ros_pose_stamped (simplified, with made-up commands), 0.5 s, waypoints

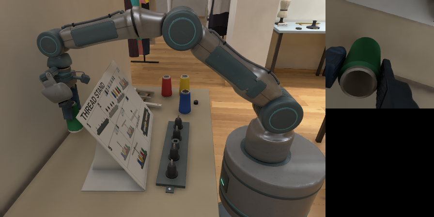R 728 76 139, 3 6 -100, -9 99 6, 48. Base. Camera 303 688 558, 13 -85 -51, -99 -14 -2
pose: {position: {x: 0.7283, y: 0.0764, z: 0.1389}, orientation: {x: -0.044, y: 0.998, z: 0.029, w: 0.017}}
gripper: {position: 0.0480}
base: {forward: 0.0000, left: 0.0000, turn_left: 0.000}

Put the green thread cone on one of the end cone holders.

pose: {position: {x: 0.6936, y: 0.0696, z: 0.3079}, orientation: {x: -0.038, y: 0.989, z: 0.034, w: 0.135}}
gripper: {position: 0.0381}
